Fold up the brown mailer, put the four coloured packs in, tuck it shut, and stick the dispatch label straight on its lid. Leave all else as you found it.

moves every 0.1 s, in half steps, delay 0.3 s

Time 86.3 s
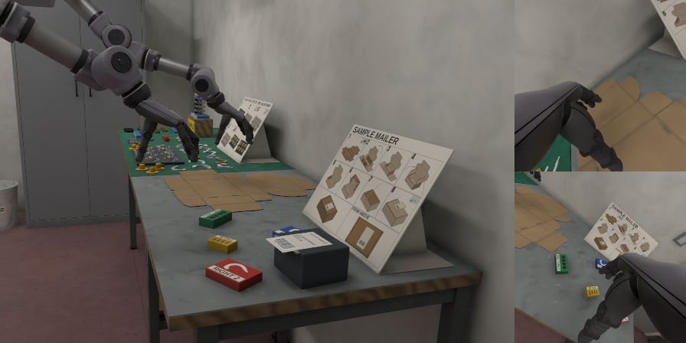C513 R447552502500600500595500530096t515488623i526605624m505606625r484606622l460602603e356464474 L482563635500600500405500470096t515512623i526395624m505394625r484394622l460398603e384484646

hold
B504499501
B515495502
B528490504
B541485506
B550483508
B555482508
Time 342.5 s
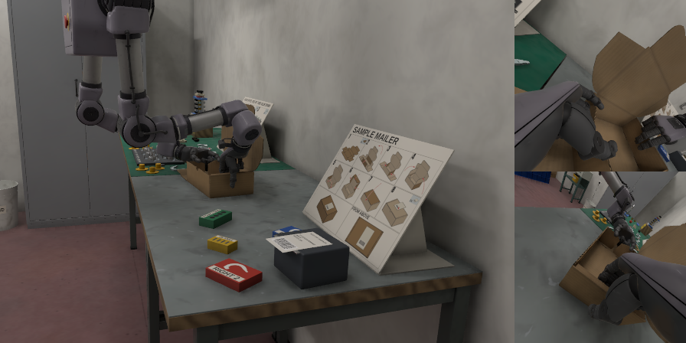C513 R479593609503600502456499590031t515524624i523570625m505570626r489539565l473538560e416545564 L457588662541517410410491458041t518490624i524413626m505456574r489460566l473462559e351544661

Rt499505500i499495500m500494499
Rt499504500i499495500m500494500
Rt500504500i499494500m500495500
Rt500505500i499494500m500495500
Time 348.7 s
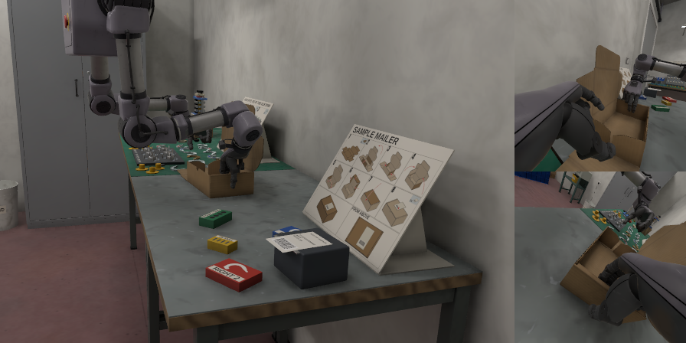C513 R480594609502600503456498590032t515523624i523570625m505570625r489540566l473537559e416545563 L448574681507566425411538525041t514492624i524416627m505456574r489460566l473462559e354536686

L481532527541536474500
L482544525543538473500
L485564520543538473500
Rr500501506 L486576514539536474500
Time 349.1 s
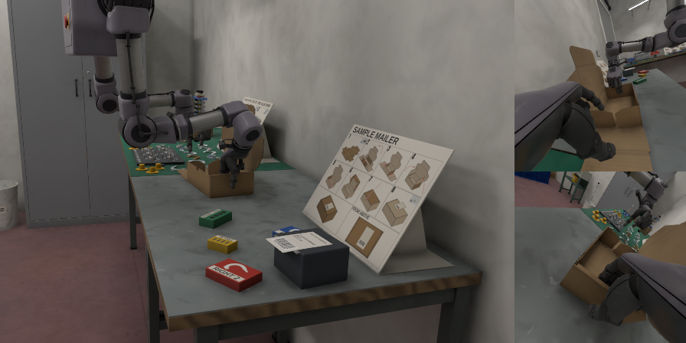C513 R480594609502600503456499590032t515523624i523570625m505570625r489539566l473537559e416545564 L443579689505585448432541560041t514492624i524416627m505456574r489460566l473462559e358535691

L491552507525522486500
L495518503
hold
L498500500500500500500
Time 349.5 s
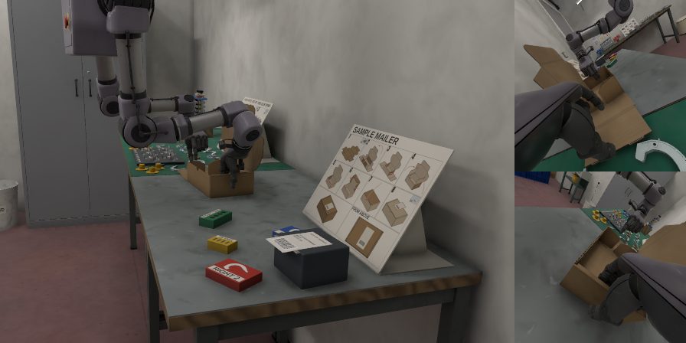C513 R480594609502600502456499590032t515523624i523570625m505570625r489540565l473537559e416545564 L441593694512595471458531585041t514492624i524416627m505456574r489460566l473462559e363537687

hold
L498504500t501503498i500497497
L502516498t502499493i500500492
Rr500500506 L507530497
L509538497t501497493i500502493
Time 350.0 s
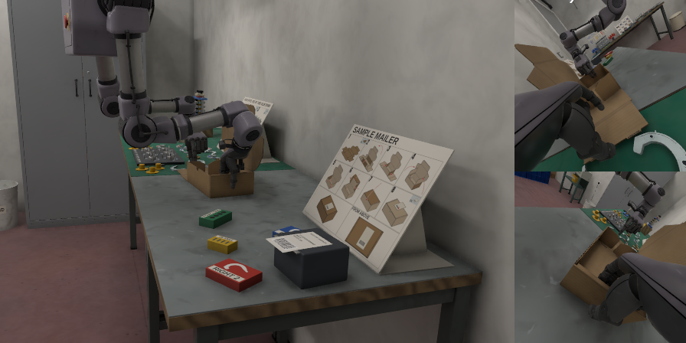C513 R480594609502600502456499590032t515523624i523570625m505570625r489540565l473537559e416545564 L441593694512596473459529587041t514492624i524416627m505456574r489460566l473462559e363538686

L507538497t500496493i500504493
L504532499t500496499i500503500
L500524498t500488499i499511498m500500498r500500498l500500498
Rr500501507 L501512494t500499499i500501499m500501500r500500499l500500501
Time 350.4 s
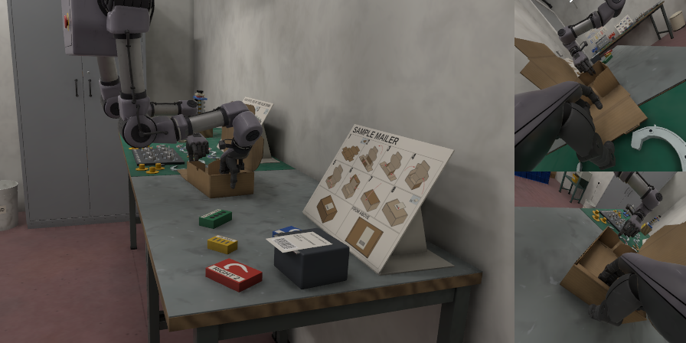C513 R480594609502600502456499590032t515523624i523570625m505570625r489540565l473537559e416545564 L442598694512596473459530586040t515491618i524416619m505456574r489460566l473462559e367539684

L502510486500498500500t500496499i500506497m500501499r500500499l500500499
L503508482t500490498i499510496m500500497r500500497l500500498
L503506482t500487499i499513497m500500497
Rr500501508 L503506482t500504499i501492500m500500502r500500502l500500502
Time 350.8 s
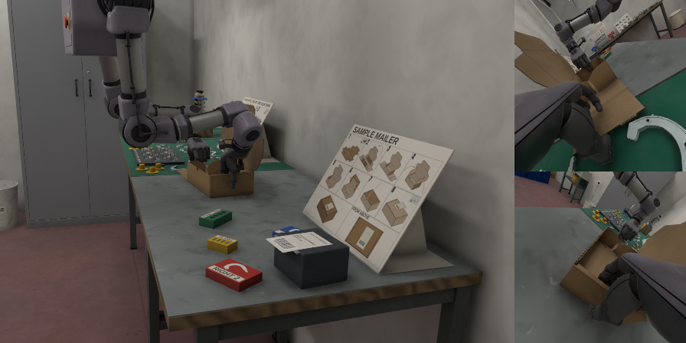C513 R479594609502600502456499590032t515523624i523570625m505570625r489539565l473537559e416545564 L443603694512596474459529587026t516482613i523425614m505456573r489460565l473463559e371539683

Lt500505499
Lt500504499l500500502
Rr500502508
hold
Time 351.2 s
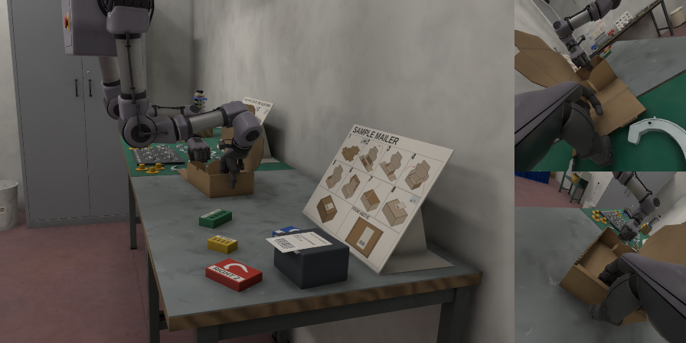C513 R479594609502600503456498590032t515523624i523570625m505570625r489539565l473537559e416545563 L444603693512596475458528587025t515484611i523432612m505457572r489460563l473463558e370540682

L499504492496500499500
L497500493490500496500t499499501
L497494493485500493500
L499488496481500491500t500498501
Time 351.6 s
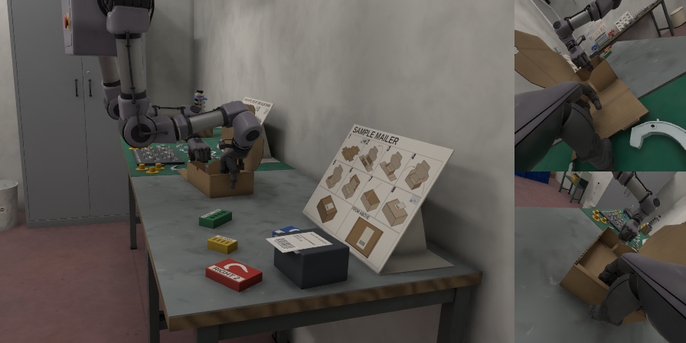C513 R479594609502600503456499590032t515523624i523570625m505570625r489539565l473537559e416545563 L444603692512596475459528587035t516489610i524421613m505457574r489460566l473463560e371540681

L501484496479500491500
L501480492481500491500t500497500
L502476488483500491500t500496500
L503468480487500494500t500496499
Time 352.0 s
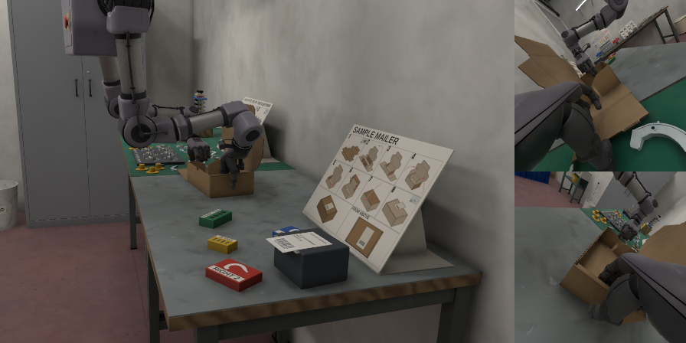C513 R479594609502600503456498590032t515523624i523570625m505570625r489539565l473537559e416545563 L444601692516592465460538583036t515489612i524421613m505457574r489460566l473463560e370539684

L506464475492500497500t500496499
L508462477496500499500
L510462473496500499500
L513470468
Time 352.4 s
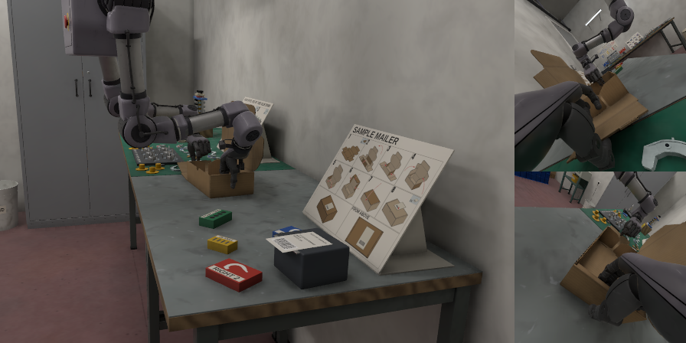C513 R480594609502600503456498590032t515523624i523570625m505570625r489540566l473537559e416545563 L445596690521588457462548579033t515487612i524421613m505457574r489460566l473463560e369538686

L511480469
L507488481
L499498496
L489510516t500499500
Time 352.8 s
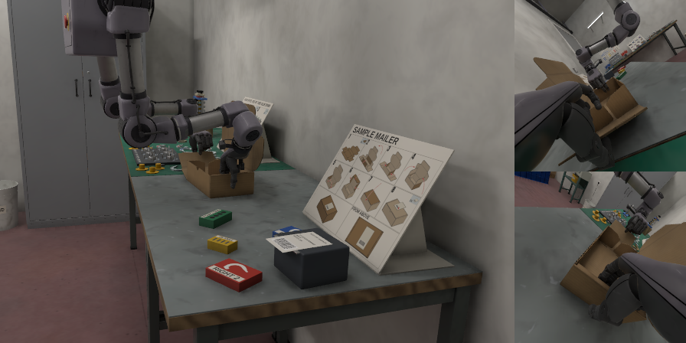C513 R480594609502600503456498590032t515523624i523570625m505570625r489540566l473537559e416545563 L448588684521587455463550578032t515486611i524421613m505457574r489460566l473463560e366539684

Rr500501507 L483520532
L482524538
L482524536502500500500
L480516533t500500499
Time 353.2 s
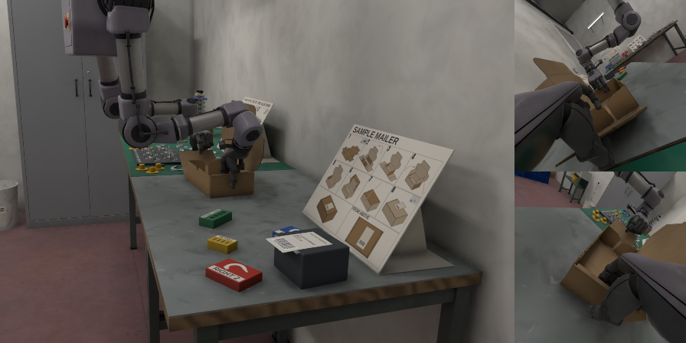C513 R480594608502600503456499590032t515523624i523570625m505570625r489540566l473537559e416545563 L448588684521586455463550578032t515486611i524421613m505457574r489460566l473463560e366539684

L480508533
L488502522t501501500
Lt500501501
hold
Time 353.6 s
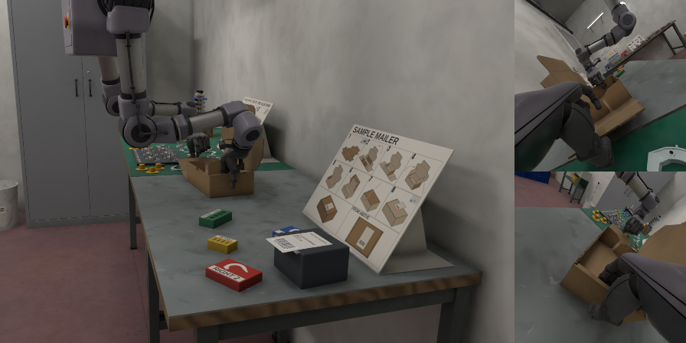C513 R480594609502600503456499590032t515523624i523570625m505570625r489540566l473537559e416545564 L444592692521587455463550578032t515486611i524421613m505457574r489460566l473463560e367537688

hold
hold
Rr500500507
L496502499
L494502499
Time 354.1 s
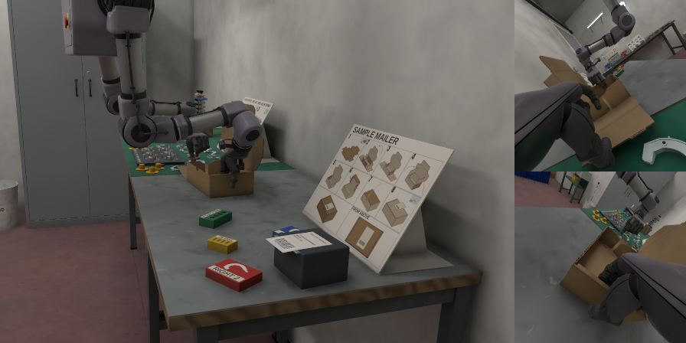C513 R480594609502600503456499590032t515523624i523570625m505570625r489540566l473537559e416545564 L444592694521587455463550578033t515487611i524421613m505457574r489460566l473463560e367536690

hold
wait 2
L503472466502500502500
Rr500501506 L509448431506500503500
L511456407506500503500
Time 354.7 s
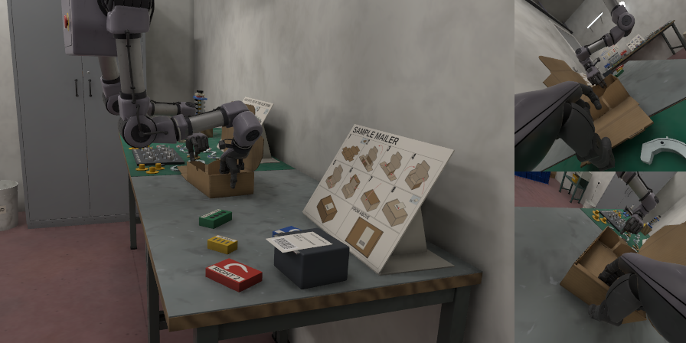C513 R480594609502600503456499590032t515523624i523570625m505570625r489539566l473537559e416545564 L443592694521587455463550578033t515487611i524421613m505457574r489460566l473463560e367536690

L515478397504500503500
L516510399502500502500
Rr500501507 L515534407502500502500
L513540429502500500500
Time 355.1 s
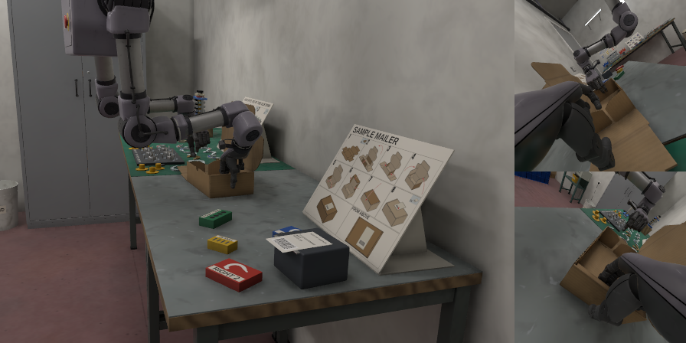C513 R480594609502600503456499590032t515523624i523570625m505570625r489539565l473537559e416545564 L445585681520589458462546580033t515487611i524421613m505457574r489460566l473463560e361539683

L514530452
L514516462
L517506460
L517500458
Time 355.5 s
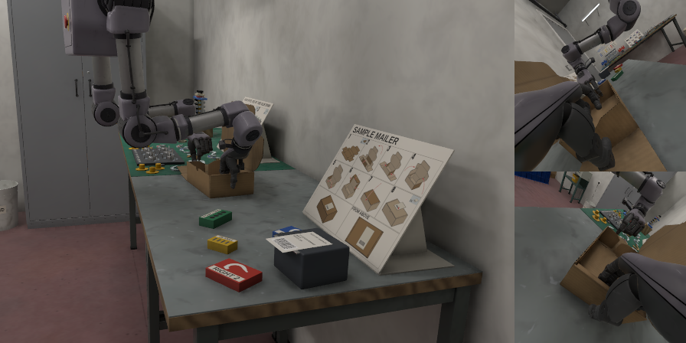C513 R480594609502600502456499590032t515523624i523570625m505570625r489539565l473537559e416545564 L449590662519590460461544581033t515487611i524421613m505457574r489460566l473463560e364545664

L517500458
L517500458
L514500462
L508500477
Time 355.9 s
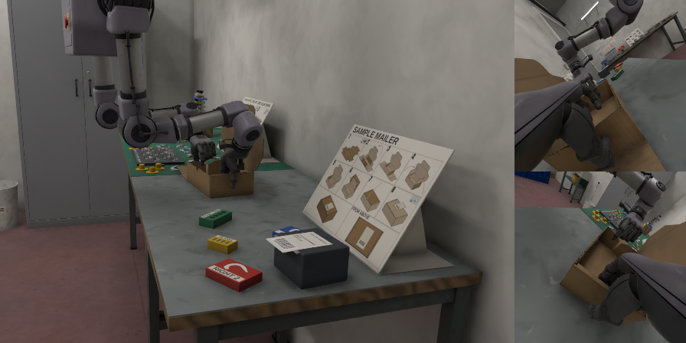C513 R480594609502600502456499590032t515523624i523570625m505570625r489539565l473537559e416545564 L453592654519590460461544581033t515487611i524421613m505457574r489460566l473463560e369546655

Lt500500499
hold
hold
hold
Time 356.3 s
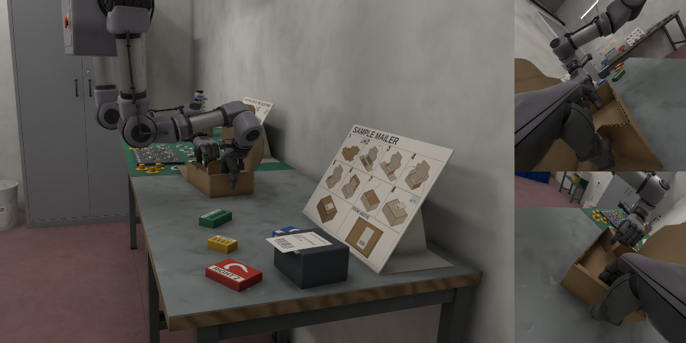C513 R480594609502600502456499590032t515523624i523570625m505570625r489539565l473537559e416545564 L457592646519590460461544581033t515487611i524421613m505457574r489460566l473463560e373546647

L495500503
L486500526
L474500550
L470498562
L470490558
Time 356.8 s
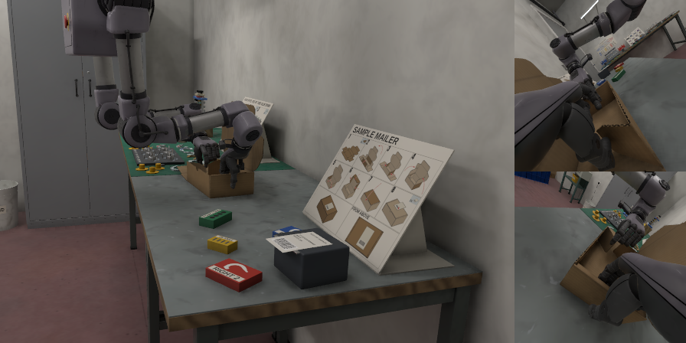C513 R480594609502600502456499590032t515523624i523570625m505570625r489539565l473537559e416545564 L457592647519590460461544581033t515487611i524421613m505457574r489460566l473463560e373546648

L477452541
L484422526
L492442511
L496480501
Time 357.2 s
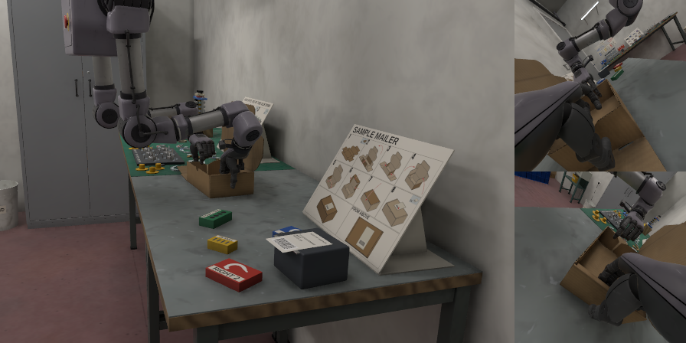C513 R480594609502600503456499590032t515523624i523570625m505570625r489539565l473537559e416545564 L451591658519590460461544581033t515487611i524421613m505457574r489460566l473463560e367546660

hold
L498500500
L497502508502500502500
L491510543508502503500
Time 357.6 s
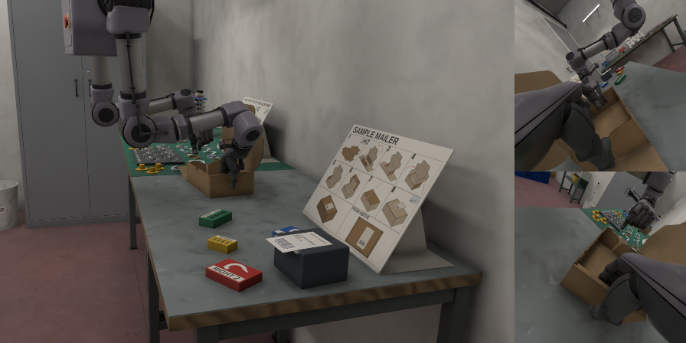C513 R480594609502600503456498590032t515523624i523570625m505570625r489539565l473537559e416545563 L449579662519590460461544581033t515487611i524421613m505457574r489460566l473463560e362545665

L483518580513502506500
L478526598513500506500
L478532596510500504500
L477538592508500503500
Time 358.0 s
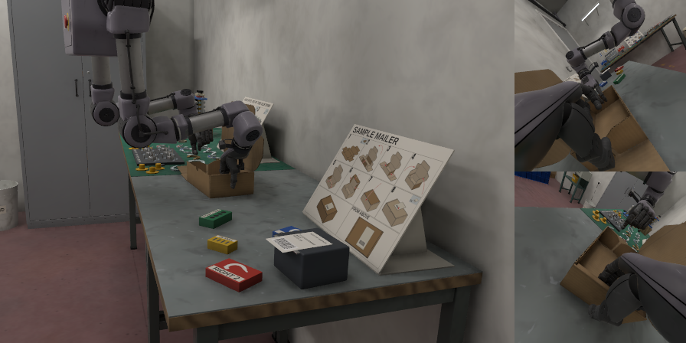C513 R480594609502600502456499590032t515523624i523570625m505570625r489540566l473537559e416545564 L449580665517591462461542582033t515487611i524421613m505457574r489460566l473463560e362544668

L481542580506500503500
L487556555
L493560529
L496540510
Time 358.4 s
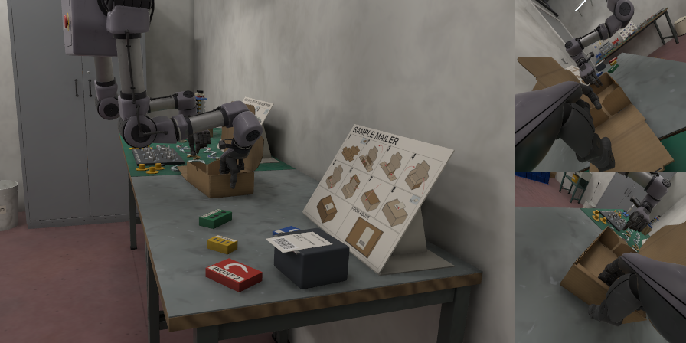C513 R480594609502600503456499590032t515523624i523570625m505570625r489539565l473537559e416545564 L444587686514594469460534585033t515487611i524421613m505457574r489460566l473463560e362539683

L498512502
hold
hold
L498520500
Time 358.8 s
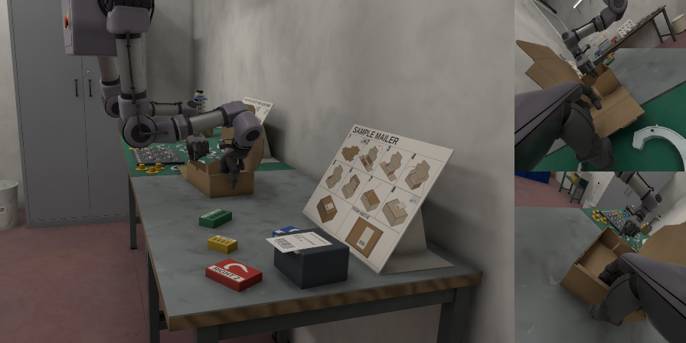C513 R480594609502600502456499590032t515523624i523570625m505570625r489539565l473537559e416545564 L443598695514594470460533585033t515487611i524421613m505457574r489460566l473463560e367538686

L498536498
L505528485498500500500
L511504471496500497500
L513484468494500497500
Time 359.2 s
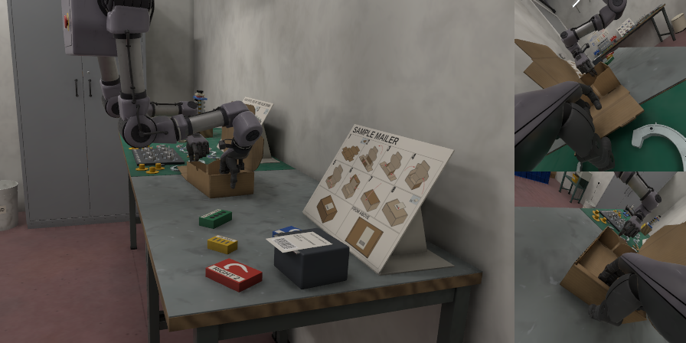C513 R480594609502600502456499590032t515523624i523570625m505570625r489539565l473537559e416545564 L443598695514594470460533586033t515487611i524421613m505457574r489460566l473463560e368538685

L511466469492500497500
L509450471492500497500
L507440469494500497500t500500501
L506436464494500497500
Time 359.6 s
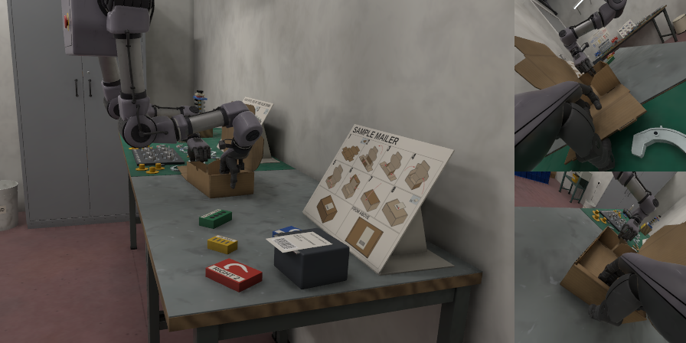C513 R480594609502600502456499590032t515523624i523570625m505570625r489539565l473537559e416545564 L445601690515593468460536585033t515487611i524421613m505457574r489460566l473463560e370540682

L504440460492500499500
Rr500502507 L509446455492500499500t500499500
L512452449494500497500
L515456444494500497500
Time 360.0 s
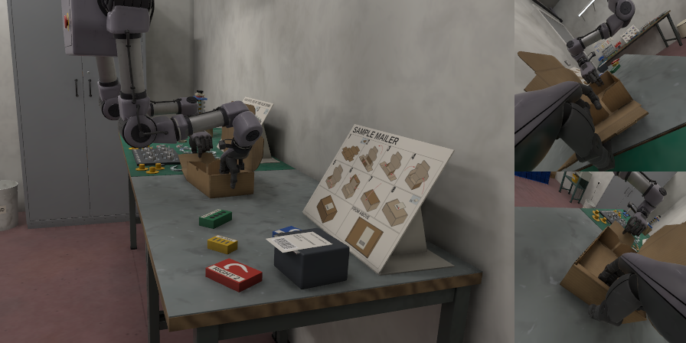C513 R480594609502600502456499590032t515523624i523570625m505570625r489539565l473537559e416545564 L447590684517592464461539583034t515487611i524421613m505457574r489460566l473463560e365540681

L518464440494500499500t501498500
L522472439494500499500t501498499
Rr500501507 L527478435494500497500
L527490435494500497500
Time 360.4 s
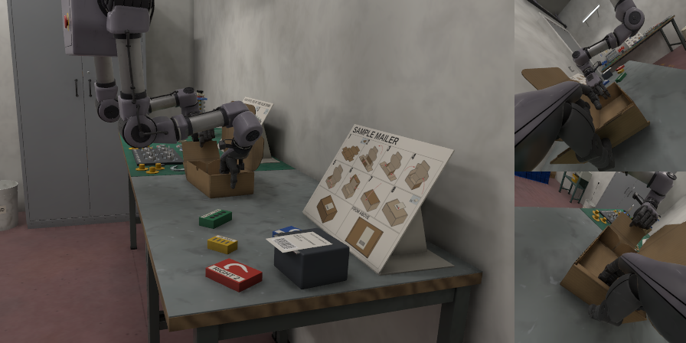C513 R480594609502600503456499590032t515523624i523570625m505570625r489540565l473537559e416545563 L451577672519590460462544581034t515487612i524421613m505457574r489460566l473463560e364542675

L527502433494500499500
L527512431494500499500
L527518435492500497500
L515512460
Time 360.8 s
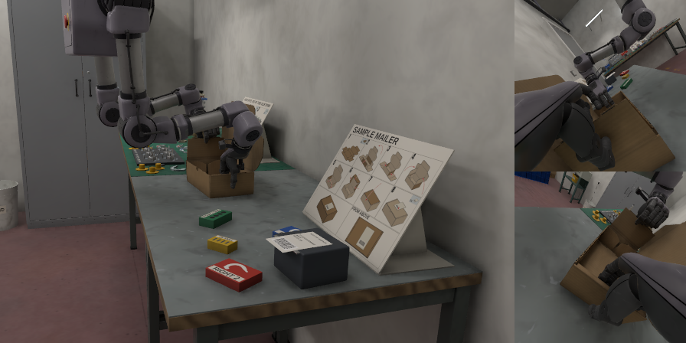C513 R480594609502600502456499590032t515523624i523570625m505570625r489540565l473537559e416545564 L456573658520588457463548580033t515486611i524421613m505457574r489460566l473463560e369545663

L504506486
Rr500501507
L498502498
L495496503t500501501
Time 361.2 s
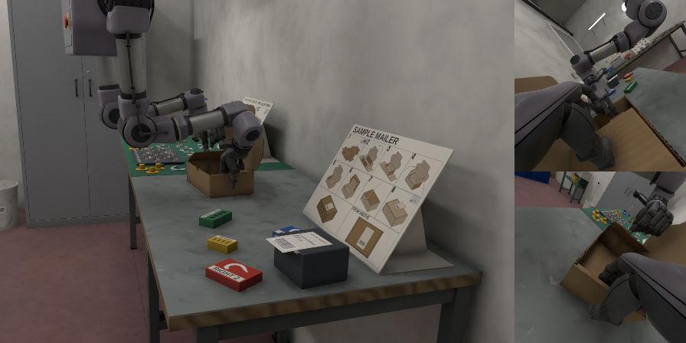C513 R480594609502600502456499590032t515523624i523570625m505570625r489540565l473537559e416545564 L462575646522586453464552578032t516486610i524421613m505457574r489460566l473463560e375546650

Rr500501508 L481474531
L463456565
Rr500500507 L453466590498500500500
L451486600496500499500
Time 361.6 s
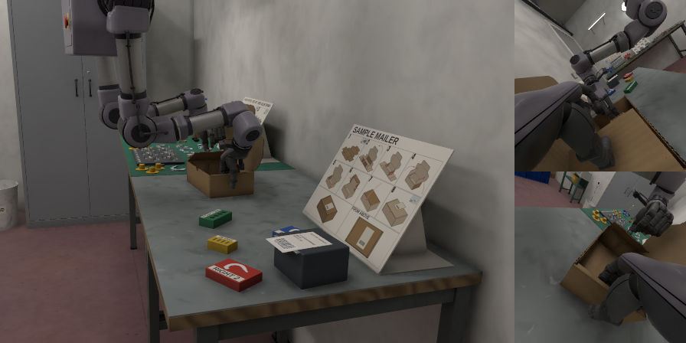C513 R480594609502600503456499590032t515523624i523570625m505570625r489540565l473537559e416545563 L462574647522586453464552578032t516486610i524421613m505457574r489460566l473463560e375546650

L451500602494500497500
L451506600494500497500
L452514598494500499500
L451522600496500499500
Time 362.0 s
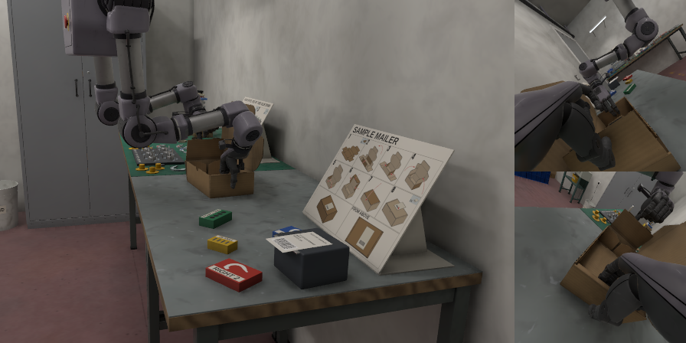C513 R480594609502600503456498590032t515523624i523570625m505570625r489540566l473537559e416545563 L453568664522585453464552577033t516487611i524421613m505457574r489460566l473463560e364543672

L450524597496500497500
L453524588496500497500
L471514554
hold
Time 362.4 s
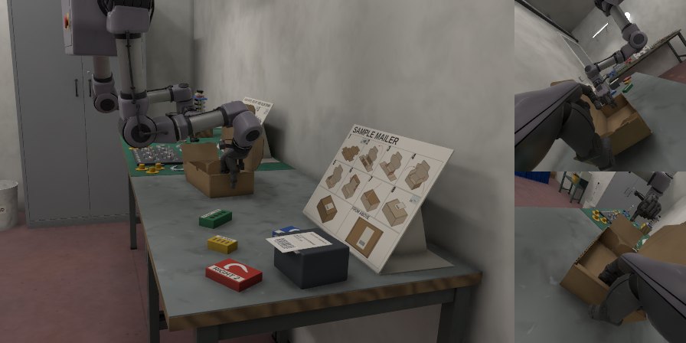C513 R480594609502600503456498590032t515523624i523570625m505570625r489539566l473537559e416545563 L443570685523583449464556575033t516486611i524421613m505457574r489460566l473463560e355533693

L498502500
hold
hold
Lt500502503i500497504m500500504
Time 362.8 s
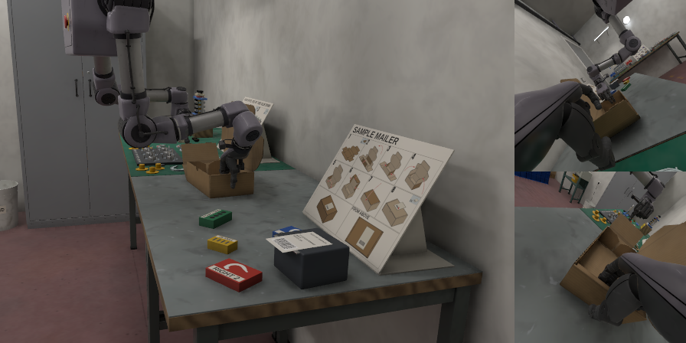C513 R480594609502600503456498590032t515523624i523570625m505570625r489539565l473537559e416545563 L437573697525582448465558574033t516486611i524421613m505457574r489460566l473463560e354528700

Lt499508510i501488511m500495523
Lt499518512i502480511m500472543
Rr500501507 Lt500520508i501482507m500448543
Lt500516502i501491502m500446525
Li500497500m500468505
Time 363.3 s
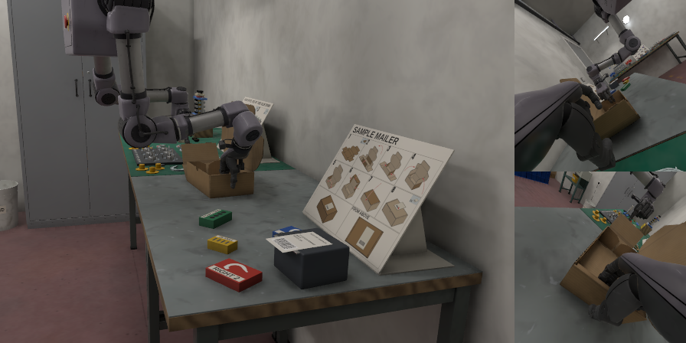C513 R480594609502600502456499590032t515523624i523570625m505570625r489539565l473537559e416545564 L437573697524582448465557574039t515490616i524415619m505457583r489460566l473463560e354529700

Lt500503499i500497499m500485499
hold
hold
hold
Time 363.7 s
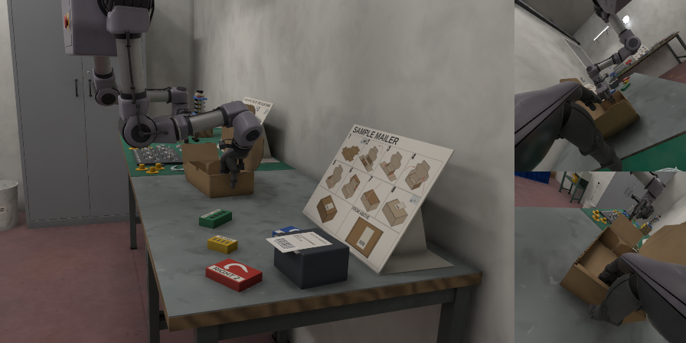C513 R480594609502600502456499590032t515523624i523570625m505570625r489539565l473537559e416545564 L437573697524582448465557574096t515511623i526397625m505400626r489460566l473463560e354529700

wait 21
Rr500502507
hold
hold
hold
Rr500501507
hold
hold
hold
hold
hold
hold
hold
hold
Rr500500507
hold
hold
hold
hold
hold
hold
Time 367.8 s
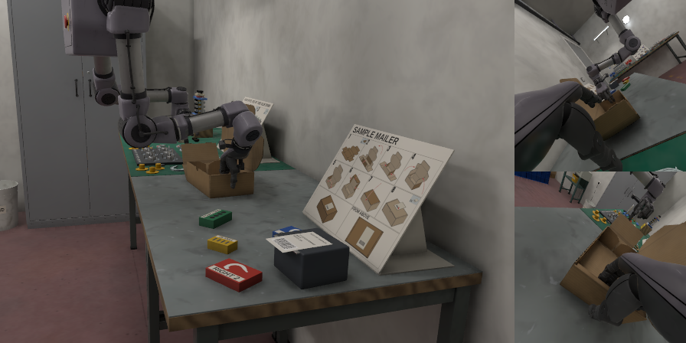C513 R480594609502600502456499590032t515523624i523570625m505570625r489539565l473537559e416545564 L437573697524582448465557574096t515512623i526396625m505394625r489460566l473463560e354529700

hold
hold
hold
hold
hold
hold
hold
hold
Rr500501506
hold
hold
hold
hold
hold
hold
hold
hold
hold
hold
hold
Rr500501507
hold
hold
hold
hold
hold
hold
hold
Rr500500507
hold
hold
hold
Rr500501507
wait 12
L494538511t500493501i500502500m500503500
L491574521t500489502i499506501m500506501
L497574504496500499500t500488501i499508500m500509500
L507554481492500497500t500489500i499506499m500510500
L520528451489500494500t500489500i500504498m500511500
L530506430485500493500t500495500i500505499m500511500
